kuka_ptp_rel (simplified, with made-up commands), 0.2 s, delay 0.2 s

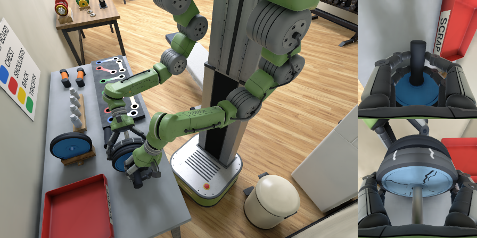R joints 10 -36 62 65 87 -93 35, 478 -52 77, 36 79 -50, 91 -41 0, 126, tips 19 -82 141, 18 80 142, -18 81 143, -18 -81 142. L joints -17 -31 64 74 157 92 -34, 518 46 81, 45 -21 -87, 80 -34 50, 23, tips 18 20 145, 18 -19 145, -18 -20 145, -18 20 145. Torso joints 742. Base. Camera 611 383 731, -45 -48 -75, -71 70 -3

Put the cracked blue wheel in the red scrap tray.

R: PTP_REL {A1 2.81, A2 -0.90, A3 0.55, A4 0.27, A5 1.62, A6 -3.12, A7 -0.20}
R: GRIP(124.4)
R: SET_index({index_x 0.0, index_y 1.2, index_z -0.8})
R: SET_ring({ring_x 0.0, ring_y 1.6, ring_z -0.8})
L: GRIP(8.4)
